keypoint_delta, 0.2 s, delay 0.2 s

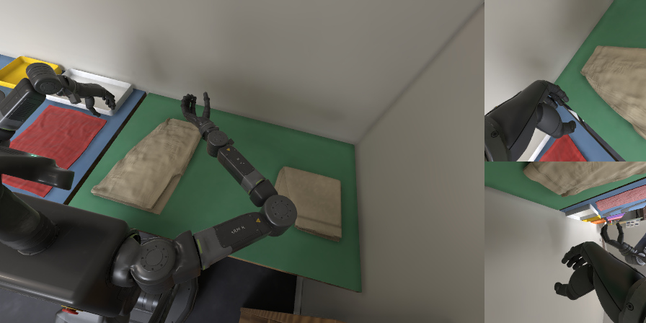R -99 599 660, -3 -41 91, -79 57 23, 43, tips 15 18 124, 21 76 126, 4 76 125, -12 76 122, -28 78 110. L -474 693 648, -1 100 1, -61 0 -79, 43, tips 15 -18 124, 21 -76 125, 4 -76 126, -13 -76 122, -28 -78 109. Base. Camera 885, 9 84 54, 99 -11 0

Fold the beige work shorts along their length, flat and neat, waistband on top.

R467473538604704484587634503t501500501i500500500m500500500r500500500l500500500 L500500500497500497502500504t500500500i500501500m500500500r500500500l500500500 B500500500
